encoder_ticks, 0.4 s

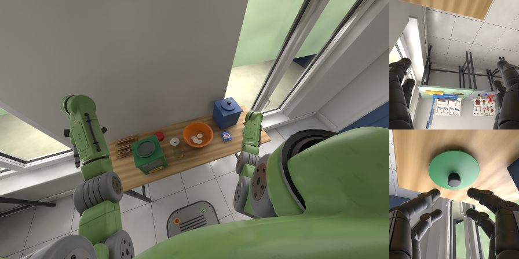R joints 40 4 39 46 147 69 98, 497 -610 96, 25 -48 -84, 88 47 0, 40, tips 18 -28 147, 18 28 147, -18 28 147, -18 -28 147. L joints 7 2 73 40 28 -150 52, 520 382 319, -11 50 -86, -98 -20 1, 126, tips 18 73 147, 18 -72 147, -18 -73 147, -18 74 147. Torso joints 830. Base. Head -19 55. Camera 101 -24 866, 54 -19 -82, -33 -95 0
2499,2091,2495,2567,3720,2829,3159,40,18,-28,147,18,28,147,-18,28,147,-18,-28,147,2131,2067,2883,2501,2369,339,2638,126,18,73,147,18,-72,147,-18,-73,147,-18,74,147,830,0,0,2048,1832,2674

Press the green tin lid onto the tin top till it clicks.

2514,2246,2338,2446,3752,2680,3227,39,18,-28,147,18,28,147,-18,28,147,-18,-28,147,2131,2066,2884,2501,2370,339,2638,126,18,73,147,18,-73,146,-18,-73,147,-18,73,147,830,0,0,2048,1832,2674
